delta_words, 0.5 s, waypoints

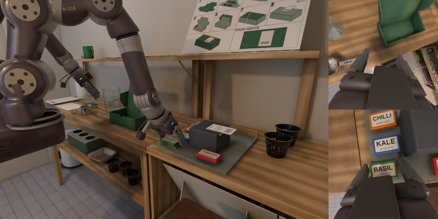R 22 303 664, 36 82 43, 76 0 -65, 88. L -357 176 955, 53 83 17, 31 0 -95, 80. Base. Camera 1134, -1 27 96, 100 3 0

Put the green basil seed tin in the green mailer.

R left 1 up 6 near 1 close 19 L right 1
